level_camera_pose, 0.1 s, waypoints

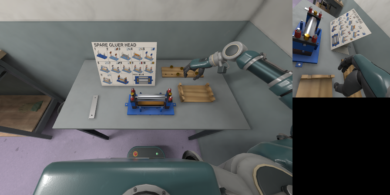R 270 453 412, -2 100 0, -87 -2 49, 38, tips 15 21 124, 24 73 126, 7 73 125, -10 40 66, -22 39 60. Base. Head 0 60. Camera 602, 0 86 50, 100 0 0
R567613353498600500413498549038t500500500i500500500m500500500r500500500l500500500 B500500500 E500500

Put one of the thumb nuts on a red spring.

R582618368499600501432499573038t500501500m500499500 E496499
